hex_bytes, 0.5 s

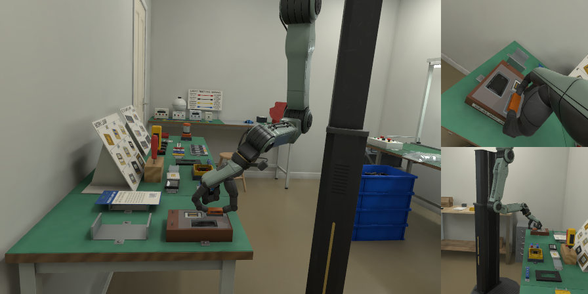R 5 368 854, -2 100 -1, -99 -2 -12, 26, tips 22 25 129, 22 86 130, 8 54 76, -14 52 68. Base. Camera 410, 1 19 98, 100 -6 0

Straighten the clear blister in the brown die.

8048018668427FD80FE73800800800800800800800800800800800800800800800
